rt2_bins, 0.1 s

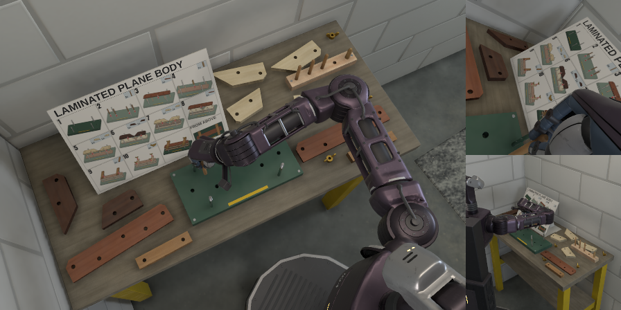R 530 -138 149, 0 0 -100, 99 12 0, 1, tips 13 31 104, 20 43 106, 5 47 105, -8 35 49, -18 34 44. Base. Camera 297 146 1177, 16 -31 -94, -87 -49 1

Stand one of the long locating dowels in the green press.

0 131 138 123 127 129 132 255 128 128 128 128 128 128 128 128 128 128 128 128 128 128 128 128 128 128
